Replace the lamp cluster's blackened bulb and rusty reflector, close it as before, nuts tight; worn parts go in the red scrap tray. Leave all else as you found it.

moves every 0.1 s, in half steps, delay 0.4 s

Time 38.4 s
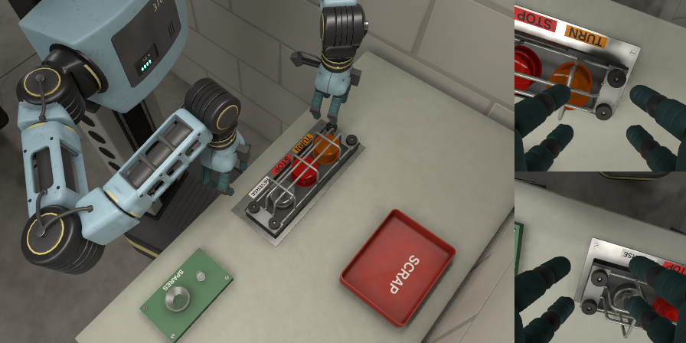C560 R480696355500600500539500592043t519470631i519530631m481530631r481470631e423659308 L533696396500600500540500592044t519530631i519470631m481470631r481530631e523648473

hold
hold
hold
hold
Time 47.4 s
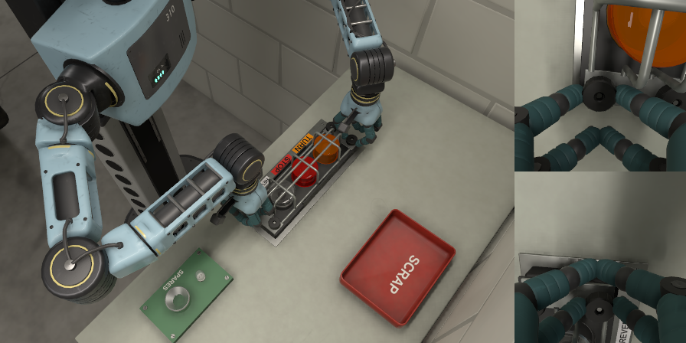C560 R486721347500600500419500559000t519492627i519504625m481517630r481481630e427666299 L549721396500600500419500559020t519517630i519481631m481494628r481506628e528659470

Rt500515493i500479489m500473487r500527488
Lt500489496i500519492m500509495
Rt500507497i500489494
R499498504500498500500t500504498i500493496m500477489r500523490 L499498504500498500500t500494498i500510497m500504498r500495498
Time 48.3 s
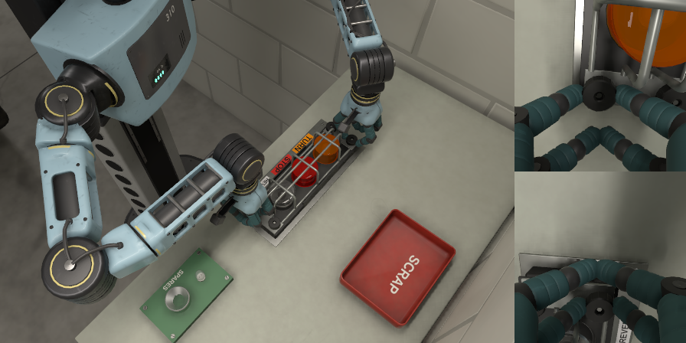C560 R486721346500600500419500559000t519492626i519504625m481517630r481482630e427666299 L549721396500600500419500559020t519517630i519481631m481494628r481506628e528659470

R491500523500650500500t500504500i500498501m500501500r500499500 L507498478500650500500t500496500i500506499m500495502r500504502e497500470
R495498524500650500500i500497501 L501498478500650500500t500496500i500505500e498496469
R497498520500624500500t500505500i500496500 L499498482500626500500t500496500i500505500m500502501r500498501
R499498514500582500500t500504500i500495500 L495500489500584500500t500496500i500499500
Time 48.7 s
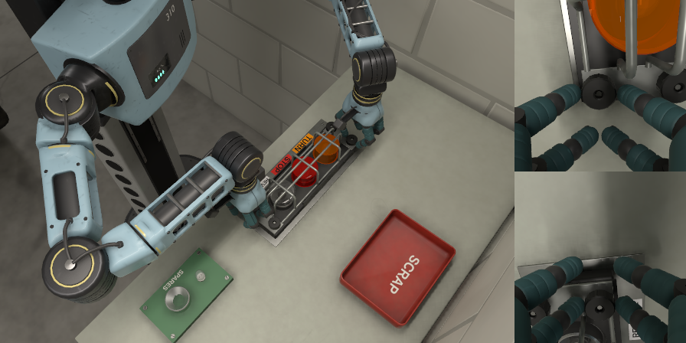C560 R486721348500600500440500580026t519478631i519520630m481521631r481479631e427667299 L550721396500600500439500579028t519521631i519477631m481489629r481511629e528659469

R499498504500514500500t500503499i500495499m500495499r500505499 L497498500500516500500t500497500i500505499m500503499r500496499
R498500493500442500500t500502500i500497500m500495500r500504500 L499498512500442500500t500494498i500511496m500509496r500491496
R497500483500386500500r500504500 L500498520500386500500t500492496i500517494m500513494r500487494e502500514
R501500478500358500500m500499500r500500501 L497500525500358500500e503498520
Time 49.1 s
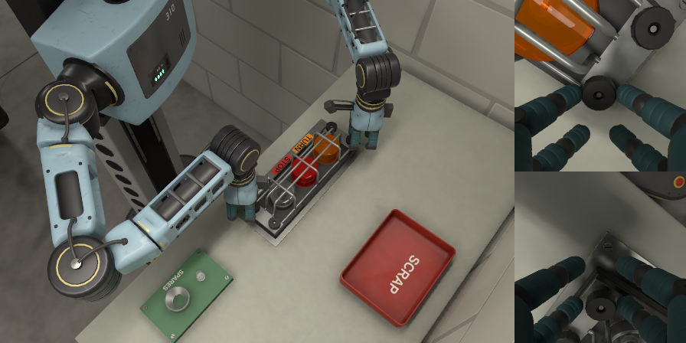C560 R485721351500600500518500598022t519482631i519520631m481522631r481478631e429667300 L551721392500600500517500599024t519519631i519479631m481484631r481515631e527659465

R505498479500350500500t500503499i500494498m500494498r500506498 L491498526500350500500t500491497m500507497r500493497e502500524
R510498480500350500500t500507497i500489496m500489496r500511496 L488498523500350500500e501502526
R511498485500374500500t500505497i500491496m500490496r500510496 L486498519500374500500t500495499i500508498m500503499r500497499e501498518
R506498492500418500500t500498500i500501500m500496499r500504499 L491498513500416500500t500501500i500501500m500499500r500501500e500500510
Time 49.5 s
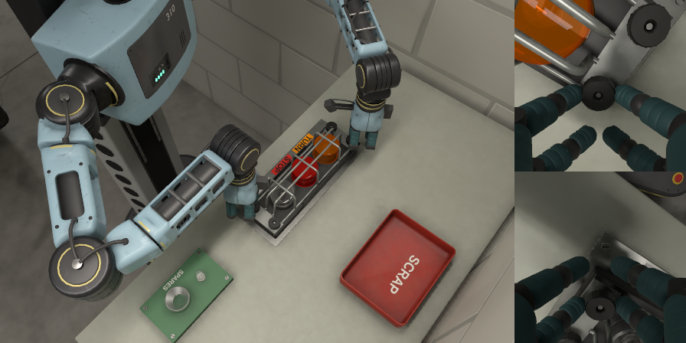C560 R485721351500600500504500600015t519485631i519516631m481520631r481480631e428667300 L551721392500600500504500600021t519517630i519480631m481492628r481508628e527659465

R499498502500486500500t500490502i500512503m500502500r500498500 L498498503500484500500t500502500i500498500m500498500r500502500
R491498508498558499500t500488502i500515503m500504500r500497500 L506498495500558500500t500504500i500497500m500496500r500504500
R487498518498612499500r500497500 L509500487500614500500m500497500r500503500
R486498522498642499500t500496501 L510500483500644500500i500499500e498498472
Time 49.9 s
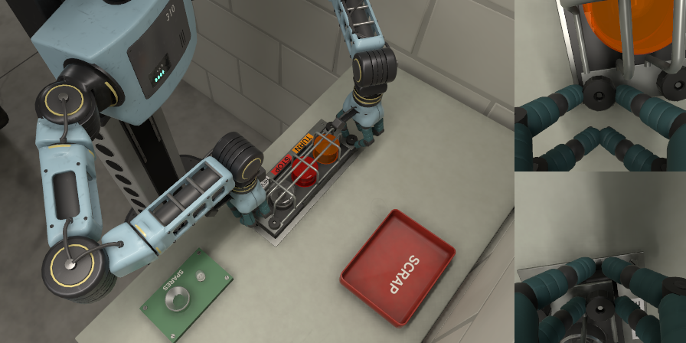C560 R486721347500600500429500571001t519490629i519508628m481519631r481481631e427666299 L549721396500600500429500571021t519518630i519481631m481493627r481506627e528659470

R491498523500650500500t500504500i500496500m500496500r500504500 L505500479500650500500t500496501i500505500m500495504r500506504e497496473
R495500524500650500500t500504500i500496500 L503498480498650499500t500496501i500505500e498496476
R499500522500626500500t500505500i500496500 L499498482498624499500t500496500i500500501r500504503
R499498514500582500500t500501500i500499500m500499500r500501500 L498498489500582500500i500503499m500500501r500499500
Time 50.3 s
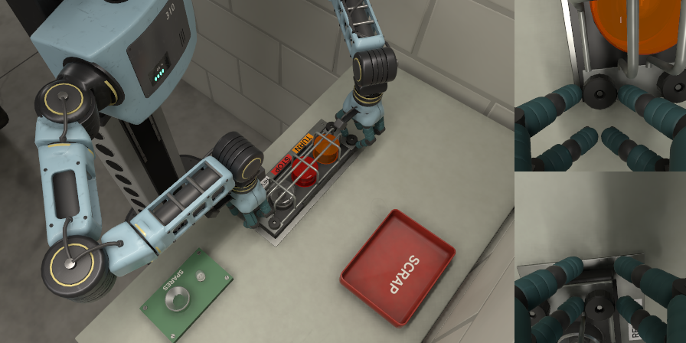C560 R486721348500600500439500579025t519479631i519520631m481522631r481478631e427666299 L550721395500600500439500579027t519521631i519478631m481490627r481509628e527659469

R499498504501516498500t500503499i500495498m500494498r500506498 L497498500500516500500t500495498i500509497m500507497r500493497
R499498492501442498500t500505497i500490496m500489496r500511496 L499498512500442500500t500492497i500516494m500512495r500487495
R497500483500386500500t500507497i500487495m500485495r500514495 L497498520500388500500t500491497i500516494m500512495r500488495e503498517
R501498478500358500500i500491497m500486495e489484495 L494498525500358500500t500491497i500517494m500509496r500491496
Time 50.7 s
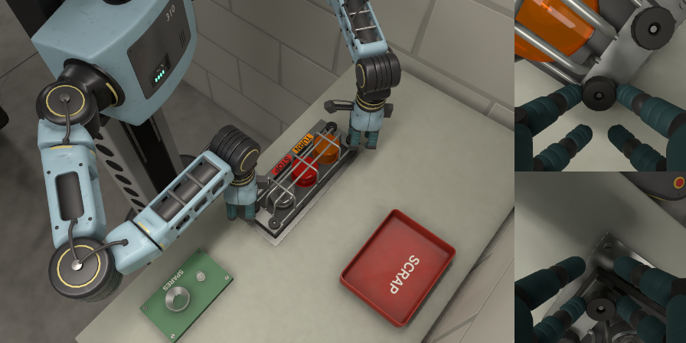C560 R485721351500600500517501598019t519482631i519518631m481520631r481481631e429668300 L551721392500600500517500598023t519519632i519479632m481485631r481515631e527659465

R505498479500350500500 L491498526500350500500
R510498480500350500500 L488498523500350500500t500491497
R509498487500374500500t500499501i500501501m500488496r500511496 L487498518500374500500t500495499i500508498m500503499r500497499
R508498493498418499500t500495502i500508503m500494498r500505498 L491498513500418500500t500501500i500499500m500499500r500501500
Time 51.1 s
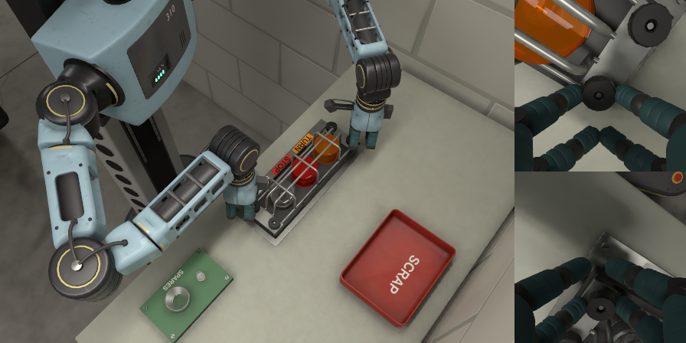C560 R485721351500600500504500600006t519487628i519509628m481519631r481482630e428668300 L551721392500600500504500600020t519517631i519481631m481493628r481506628e527659466

R499498502498484499500t500490503i500514504m500501500r500498500 L496498505500484500500t500502500i500498500m500498500r500502500
R491498508498558499500t500490502i500515503m500504500r500496500 L505498496500558500500t500504500i500496500m500496500r500504500
R487498518500612500500i500511502m500504500 L509498487500612500500t500504500i500496500m500496500r500504500e498500479
R486500522500642500500r500497500 L511498481500642500500t500502500e497500473
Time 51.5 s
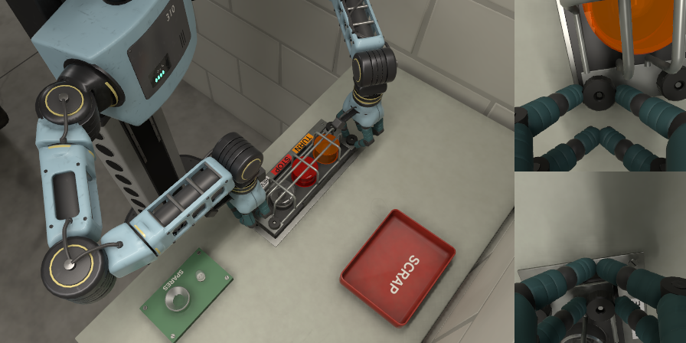C560 R486721347500600500429500571000t519489628i519505627m481518631r481482630e427666299 L549721396500600500429500571020t519518631i519481631m481494628r481506628e528659470

R491500523500650500500t500504501i500497501m500496501r500504501 L507498478500650500500t500495500i500505500m500495503r500506503e497498470
R495500524500650500500t500504500i500496500m500496500r500504500 L501500478500650500500t500495500i500505500e497496473
R499498522500626500500t500505500i500496500m500495500r500505500e516508505 L499500482500626500500t500495500i500505500
R499498514500582500500t500502500i500499500m500499500 L498500489500582500500t500499500i500501500
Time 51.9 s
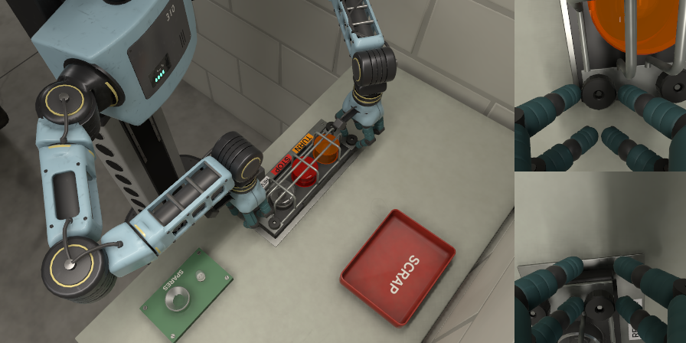C560 R486721348500600500439500579024t519479631i519519630m481521631r481478631e427667299 L550721396500600500439500579028t519522631i519477631m481490628r481510628e528659469

R500498503500516500500t500503499i500496499m500494498r500505498 L498498499500516500500t500496499i500507498m500505499r500495499
R499500492500442500500t500506498i500491497m500489496r500511496 L499498512498442499500t500493497i500513496m500511496r500490496
R497500483500388500500t500508497i500487495m500484494r500515495 L499498522498388499500t500490496i500516494m500514494r500486494
R501498478500358500500r500514495 L497498525500358500500m500510495
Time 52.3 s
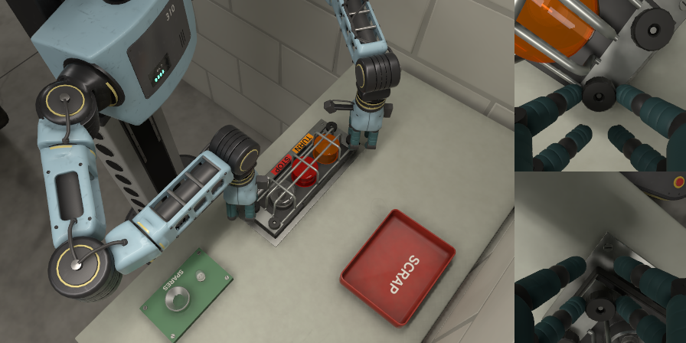C560 R485721352500600500517500598019t519482631i519518631m481520631r481480631e429668300 L551721392500600500517500598023t519518631i519479631m481485631r481515631e527659465

R505498479500350500500 L491498526500350500500t500490497i500516494m500507497r500493497
R510498480500350500500 L488498523500350500500e502500521
R511498485500374500500t500499500i500501500m500487495r500512496 L487498518500374500500t500495499i500508498m500503499r500497499e500498520
R508498493500416500500t500494501i500507502m500494498r500506498 L491498513500416500500t500500499i500499500m500500499r500501500e500498510
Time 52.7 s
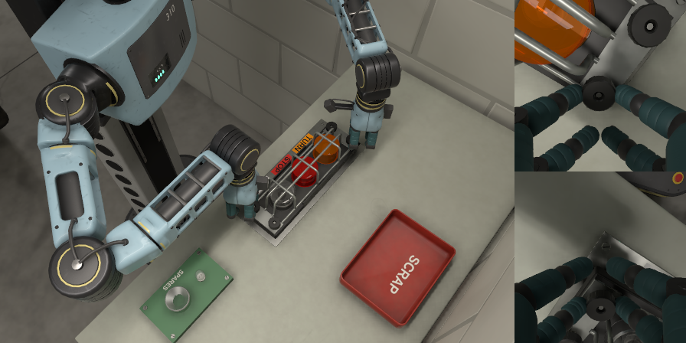C560 R485721351500600500504500600005t519488629i519510628m481519631r481482631e428668300 L551721392500600500504500600020t519517631i519481631m481493628r481507628e527659466

R499498502500484500500t500489503i500514504m500501500r500498500 L498498503500484500500t500502500i500498500m500498500r500502500e499500502
R490498510498558499500t500489502i500515504m500504500r500496500 L506500495500558500500t500504500i500496500m500496500r500504500
R485498517498614499500m500504500 L509500487500614500500t500504500i500496500m500496500r500504500
R486498522498642499500r500497500e506508502 L510500483500642500500i500498500e500500473
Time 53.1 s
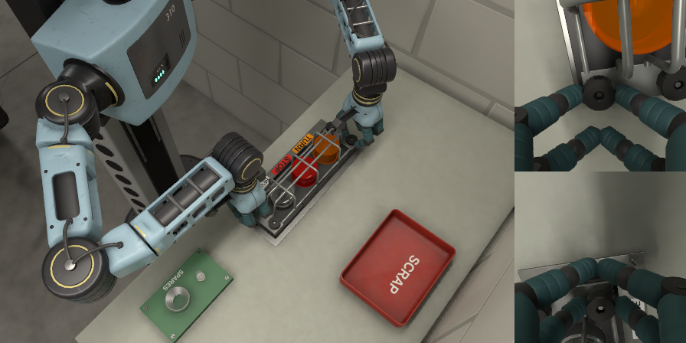C560 R486721347500600500429500571000t519491628i519506626m481518631r481482631e427667299 L549721396500600500429500571020t519517631i519481631m481494628r481506628e528659470

R492500524500650500500t500504500i500497500m500496500r500499500e512508504 L505498479500650500500t500495500i500505500m500494503r500505503e501498471
R497500525500650500500t500504500i500496500e516506505 L503498480500650500500t500495500e501496471
R499500522500624500500 L499498482500624500500t500495500i500505500
R499498514500578500500t500499500i500501500m500499500r500501500 L498498489500578500500t500499499i500503499m500500501r500500501
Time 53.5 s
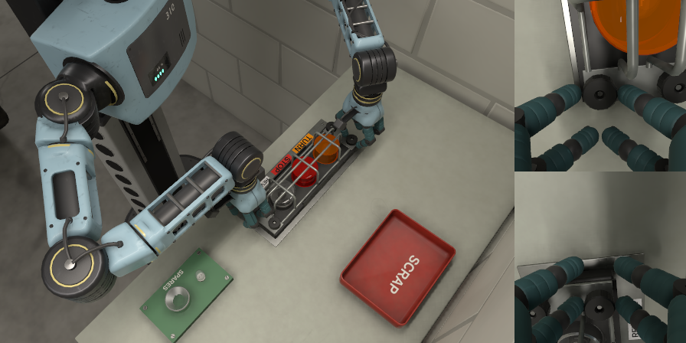C560 R486720348500600500439500580024t519479631i519520630m481521631r481478631e427667299 L550721395500600500439500579028t519521631i519477631m481491628r481510628e528659469

Rt500502499i500496499m500494498r500506499 Lt500496498i500509497m500507498r500494498
Rt500506498i500491497m500489496r500511497 Lt500492497i500514495m500512495r500488495
Rt500508497i500487495m500485494r500514495 Lt500491497i500515495m500512495r500488495
Rt500506498i500490496m500486495r500512496 L498498503t500490497i500515494m500509496r500491496
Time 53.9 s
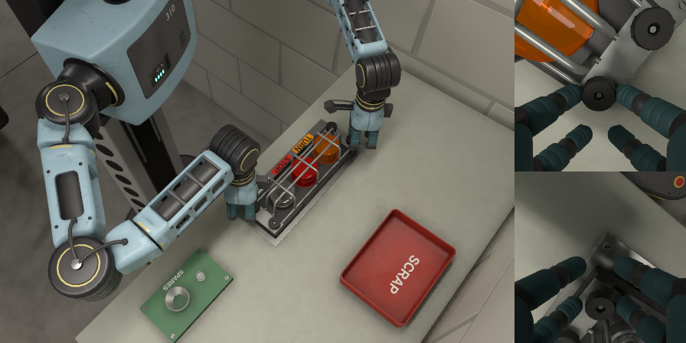C560 R485721352500600499517501598019t519482631i519518631m481520631r481477631e429668300 L551721392500600500517500598023t519518631i519479632m481485631r481515631e527659465

hold
hold
Ri500499500 Li500516495
R497498498500484500500 L499498504500484500500
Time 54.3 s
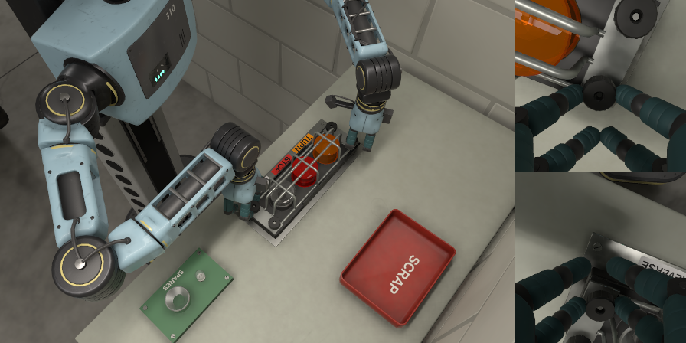C560 R485721352500600500532500595007t519487629i519511628m481518631r481481630e429668300 L550721391500600500532500595020t519517630i519481631m481494628r481507628e527659464

R497498490500442500500 L499498512500442500500
R497498483500396500500 L499498519500398500500
R501498478500364500500 L495498524500366500500e503496520
R505498479500352500500e491492496 L491498526500352500500
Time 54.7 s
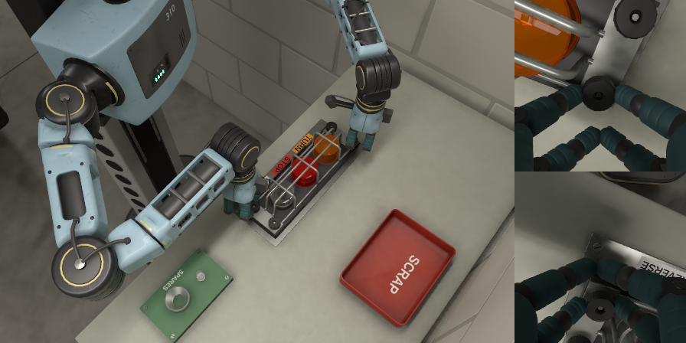C560 R485721352500600500532500595000t519490628i519505626m481518631r481481630e429668300 L550721391500600500532500595020t519517630i519481631m481494628r481506628e527659464

R510498480500350500500e494490495 L488498523500350500500
R511498485500368500500t500499500i500501500m500487495e500488497 L487498521500366500500t500495499i500510497m500503499r500497499
R509498492500410500500t500496501i500506502m500493497r500506498 L489498515500408500500t500499500i500502500m500501500r500499500
R503498500500470500500t500491503i500513504m500501500r500499500 L495498506500470500500t500502500i500498500m500498500r500502500
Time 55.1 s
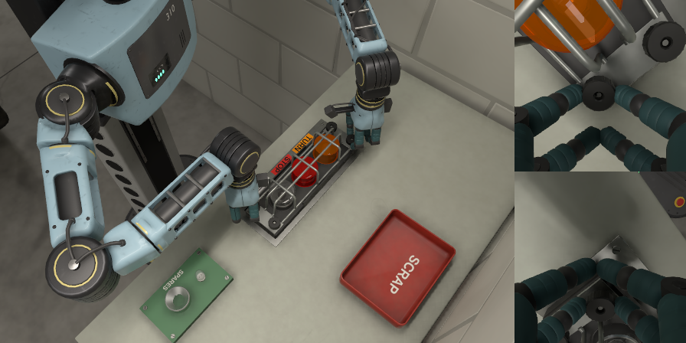C560 R485721349500600500476500597000t519490628i519505626m481518631r481481630e428667300 L550721394500600500477500597020t519517630i519481631m481494628r481506628e527659466

R494498508498544499500t500489503i500516505m500504501r500497501 L504500498500544500500t500503500i500496500m500496500r500504500
R488498516498602499500i500512503m500504501r500497501 L510500490500604500500t500504500i500496500m500496500r500504500
R486500522498638499500m500504500 L510500483500638500500
R489500525500650500500t500504500i500496500m500495500r500504500 L508498479500650500500t500495500i500506499m500494503r500505503
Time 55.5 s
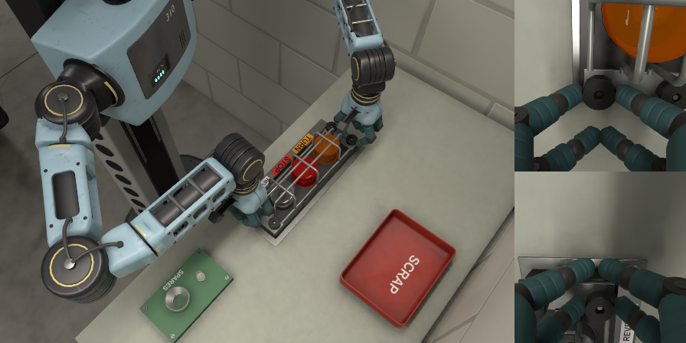C560 R486721347499600500421499561004t519487628i519508627m481518630r481481630e427666299 L549720396500600500420500561022t519518631i519480632m481493628r481507628e528658470

R494500525501652498500i500495500m500495500 L504498478500650500500t500495500e497502470
R498500523501632498500m500495500r500505500 L500498480500632500500t500495500e497498473
R498498516500590500500t500501500i500499500m500498499r500502500 L497498488500592500500t500499500m500501500r500499500e497498483
R498498506500530500500t500502499i500495498m500493497r500507498 L497500498500532500500t500495498i500510497m500508497r500492497e498500496
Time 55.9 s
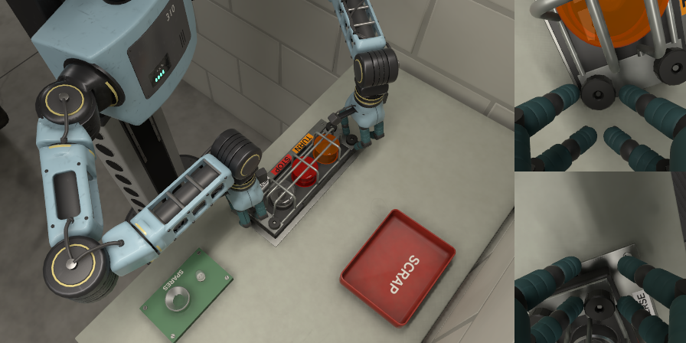C560 R485721349500600499463500593027t519478631i519521631m481522631r481478631e427667299 L550721394500600500463500593029t519522631i519476632m481489628r481511628e528659468

R498498493500456500500t500506497i500490496m500488495r500512495 L497498510500456500500t500492496i500515494m500513494r500487494
R499500484500398500500t500507497i500488495m500484494r500515494 L499500519500396500500t500492496i500515494m500512495
R500498480500362500500 L497498525500362500500t500491497i500516494m500509497r500492497e503498520
R504498478500350500500m500485495e491488496 L491498526500350500500
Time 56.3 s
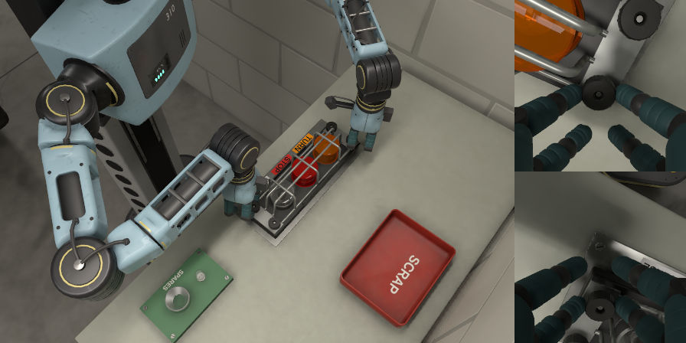C560 R485721352500600500530500595017t519483631i519516631m481519631r481480631e429668300 L551720391500600500530500595022t519518631i519480631m481486631r481514631e527659464

R509498482500350500500e497488498 L487498525500350500500m500506498
R511498485500368500500i500501500m500487495r500513495e501486498 L487498521500366500500t500494498i500509497m500504498r500496498
R509498492500408500500t500496501i500506502m500492497r500507497 L489498515500408500500t500499499i500502499m500500499r500499499
R501498498498468499500t500491503i500514505m500500499r500500499 L495498506500470500500t500502500i500498500m500498500r500502500
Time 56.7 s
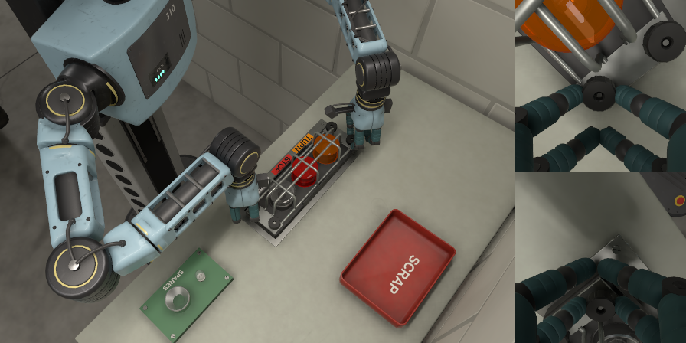C560 R485721350500600500477500597000t519490628i519505626m481518631r481482631e427668300 L551721394500600500477500597020t519517630i519481631m481494628r481506628e527659466

R494498508498544499500t500489503i500516504m500504500r500497500 L504498498500544500500t500504500i500496500m500496500r500504500
R488498516498604499500t500492502i500512503m500505500r500497500 L510498490500604500500
R486498522500638500500m500504501r500497501 L510498483500638500500m500496500r500504500
R488500523500650500500t500504501i500497501m500496501r500504501 L508500479500650500500t500497501i500505500m500494503r500505503
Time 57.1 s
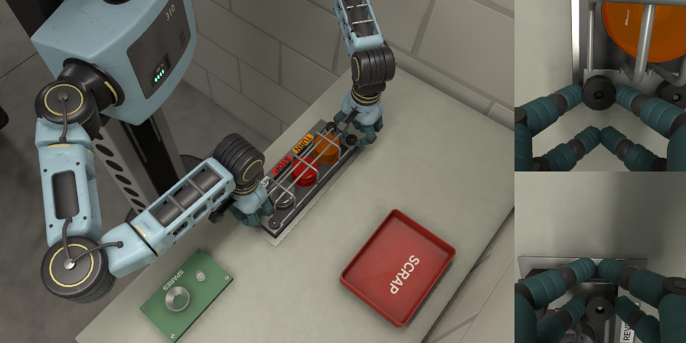C560 R487721347500600500421500561004t519488628i519508627m481518631r481481631e427666299 L549721396500600500420500561022t519518630i519480631m481493628r481507628e528658470

R495500524500650500500t500504500i500496500m500496500r500504500 L502500477500650500500i500504500e497500470
R498500523500632500500t500505500i500495500m500495500r500505500e516506505 L500500480498632499500t500496500i500504500e498498476
R500498517500592500500t500502499i500498499m500497499r500503499 L497498488498592499500t500499499m500500501
R498498506500532500500t500504499i500494498m500492498r500508498 L497498498498532499500t500496498i500507498m500506498r500494498
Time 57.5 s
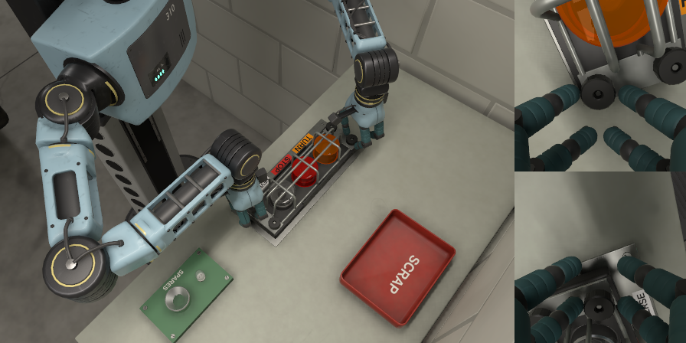C560 R485720349500600500463500593026t519478631i519521631m481523631r481478631e427667299 L550720394500600500463500593028t519521630i519477631m481489628r481511628e527659468

R498498493500456500500t500507497i500490496m500487495r500513495 L498498509500456500500t500492497i500513495m500512495r500488495
R497498483500396500500t500508497i500488495m500485494r500515494 L499498519500396500500t500491497i500515494m500513494r500487494
R500498480500362500500m500485494 L497498525500362500500t500491497i500515495e502500521
R504498478500350500500t500502499i500496498 L493498527500350500500e502496524
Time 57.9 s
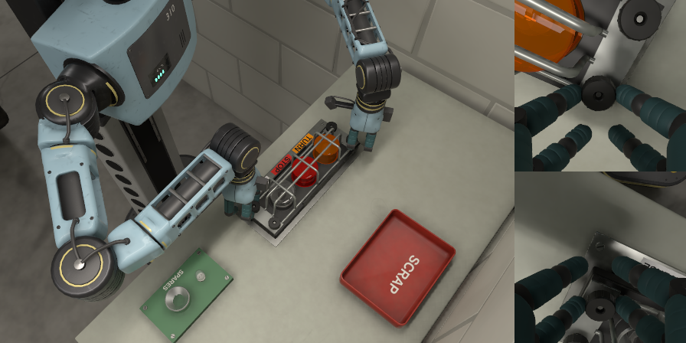C560 R485721352500600500530500595016t519484631i519516631m481519631r481480631e429668300 L551721391500600500530500595023t519518631i519479631m481486631r481515631e527659465

R509498482500350500500i500499500 L487498525500350500500m500506498r500494498e503494520
R511498485500366500500t500499500m500487495r500513495 L486498519500366500500t500495499i500509498m500503499r500497499
R509496492500408500500t500495501i500505502m500492497r500508497 L489498515500408500500t500499500i500502500m500501500r500499500
R501498498500468500500t500490503i500513504m500500499r500500499e503490500 L495498506500468500500t500502500i500498500m500498500r500502500
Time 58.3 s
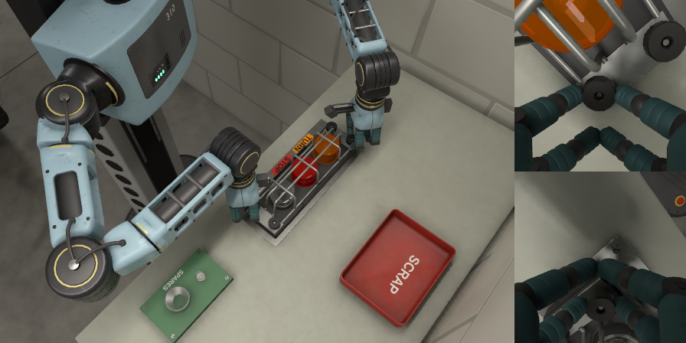C560 R485721350500600500487500599000t519491628i519506626m481518631r481482631e428667300 L551721393500600500488500599020t519517630i519481630m481494627r481506627e527659466

R492498507498544499500t500488503i500516504m500504500r500496500 L504498498499544502500t500504500i500496500m500496500r500504500
R487498515498604499500m500505500 L510498490500604500500
R486498522498638499500 L510500483500640500500m500496500r500504500
R489498525500650500500t500505500i500497500m500496500r500504500 L508500479500650500500t500496500i500505500m500494503r500506503e497502470
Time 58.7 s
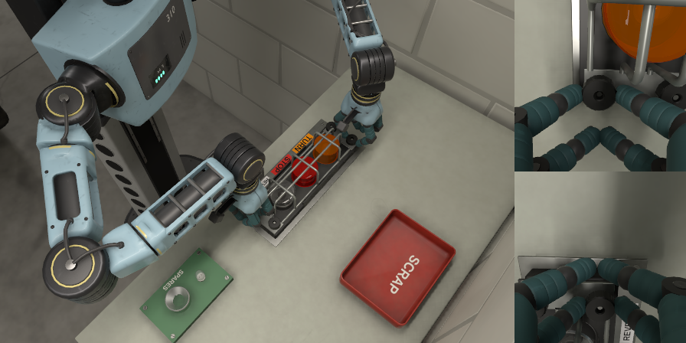C560 R487721347499600500420500561003t519488628i519508627m481518631r481481631e427667299 L549720396501600500421500561022t519518631i519480631m481493628r481507628e528659470

R495500524500650500500t500505500i500496500m500496500 L502498477500650500500i500505500e497500470
R499500522501632498500t500505500m500496500 L500498480500632500500i500505500e497496473
R500500517501592498500t500501500m500500501r500501500 L497498488500592500500t500499500i500503499m500499500r500501500
R500498507500532500500t500502499i500497499m500495499r500505499 L497498498500532500500t500496499i500508497m500506498r500494498
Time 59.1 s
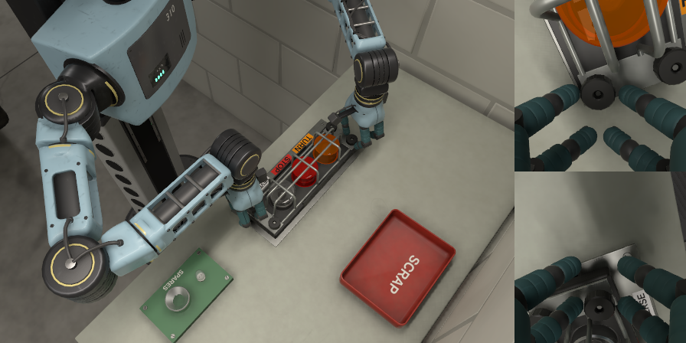C560 R485720349500600499463501593027t519478631i519521631m481523631r481478631e427666299 L550721394500600500463500593028t519521631i519477631m481489628r481511628e528659468

R496498495500456500500t500505498i500492498m500489497r500510497 L498498509500456500500t500493497i500513495m500511495r500489495
R496498485500396500500t500508496i500488495m500485494r500515494 L499498519498396499500t500491497i500515495m500512495r500488495
R500498480500362500500t500507497i500490496 L497498525498360499500t500491497i500515495m500510497r500490497e502502524
R504498478500350500500t500504499 L493498527500350500500m500506498r500494498e502496524
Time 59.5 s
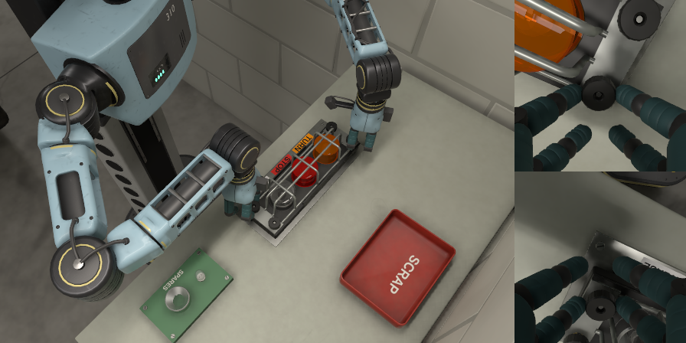C560 R485721352500600500530500595017t519483631i519517630m481520631r481480631e429668300 L550720391500600500530500595022t519518631i519480631m481485630r481515630e527659464

R510498480500350500500t500501500i500498499 L487498525500350500500e502498521
R509498484500368500500i500499500r500514495 L487498521500368500500e501498518
R507498490498412499500 L491498513500412500500
L494498508
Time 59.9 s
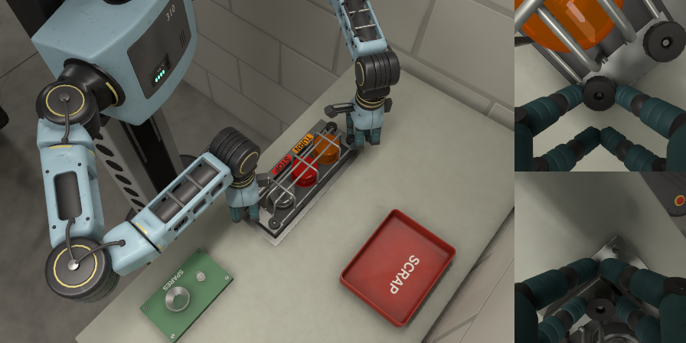C560 R485721350500600500477500597000t519491627i519507627m481518631r481482631e427667299 L550720394500600500477501597020t519517630i519481631m481494628r481506628e527659467

hold
R498498503500496500500
hold
hold
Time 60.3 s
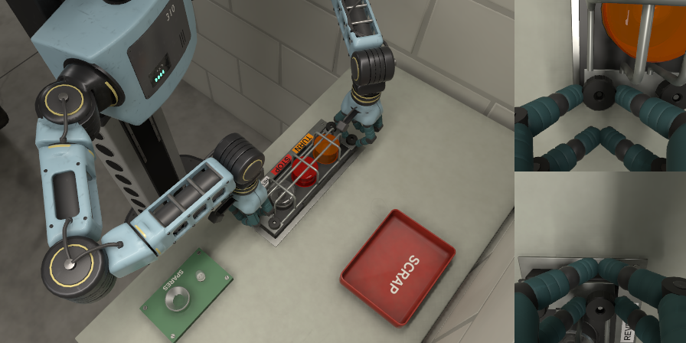C560 R487721347500600500421500561000t519491628i519506627m481518631r481482631e427666299 L549720396500600500421500561020t519517630i519481631m481494628r481506628e528659470

R499498502500498500500 L499498504500498500500t500492498i500512496m500505498r500495498
R498498503500502500500t500498501i500502501m500490497r500511497 L500498503500502500500t500497499i500505498m500502499r500498499
R492498507500544500500t500492502i500509503m500497499r500504499 L504498498500544500500t500501500i500499500m500499500r500501500
R488498513500592500500t500488503i500515504m500503500r500498500 L509498492500594500500t500503500i500497500m500497500r500503500
R486498519500632500500t500489502i500514503m500504500r500497500e504502501 L511498485500632500500t500504500i500496500m500496500r500504500e495500476
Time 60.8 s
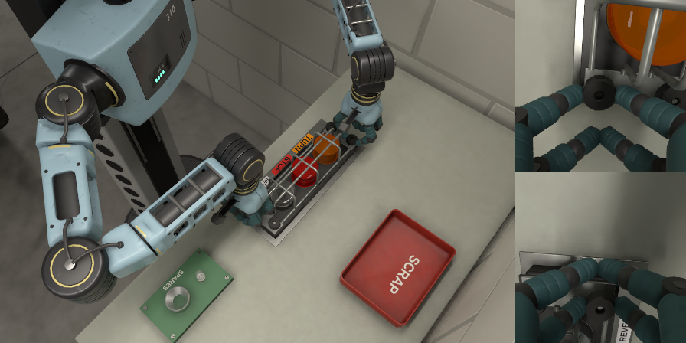C560 R487721347500600500419500559000t519491628i519506627m481518630r481482631e427666299 L549720396500600500419500559020t519517630i519481631m481494628r481506628e528659470

R488498523500648500500t500499501i500504502m500501500r500501500 L510498480500648500500t499500500i500501500m500494503r500505503e498498469
R494498525500652500500t500504499i500494499m500494499r500507498 L504498478500650500500t500495499i500508498m500500501r500500501e497500470
R497500525500642500500t500509498i500487497m500488497r500512497 L501500478500642500500t500491498i500514496m500507498r500493498e497500470
R500500517500604500500t500509497i500485495m500485495r500516495 L496500485500604500500t500490497i500516495m500512495r500488495
